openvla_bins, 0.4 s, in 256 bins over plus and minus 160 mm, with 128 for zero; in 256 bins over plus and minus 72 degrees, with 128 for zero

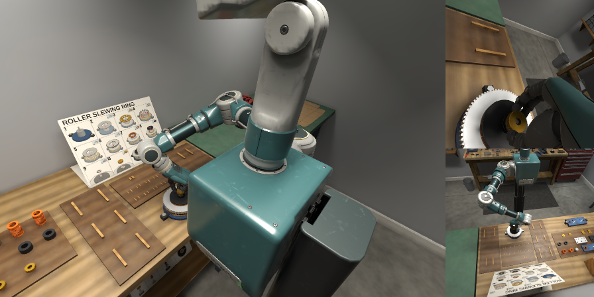R -165 163 902, -11 82 55, 98 0 20, 24, tips 15 28 124, 24 67 125, 6 67 125, -10 43 56, -22 42 51. Base. Camera 757, 11 -82 -57

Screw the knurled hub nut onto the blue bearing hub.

128 128 128 121 182 165 26 128 128 128 128 128 128 128 128 128 128 128 128 128 128 128 128 128 128
